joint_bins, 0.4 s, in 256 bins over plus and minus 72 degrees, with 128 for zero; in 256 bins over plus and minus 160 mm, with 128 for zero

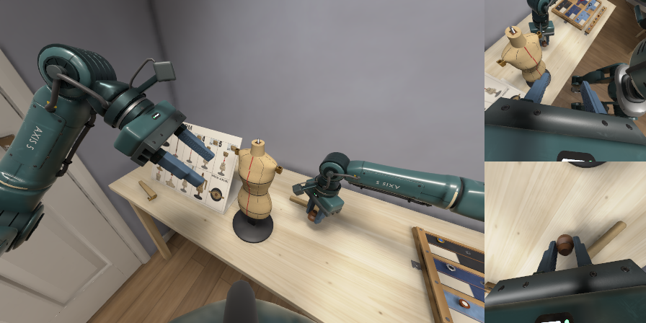R joints 76 51 -92 100 -101 79 -59, 457 -242 74, 0 0 -100, 94 33 0, 31. L joints 66 38 -33 119 -72 93 -19, 358 72 365, -7 -70 -71, -99 12 -1, 61. Torso joints 396. Base. Camera 116 -1 558, 80 0 -60, -1 -100 0

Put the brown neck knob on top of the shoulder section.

141 129 136 140 137 142 111 55 128 128 128 128 128 128 128 141 128 128 128 128
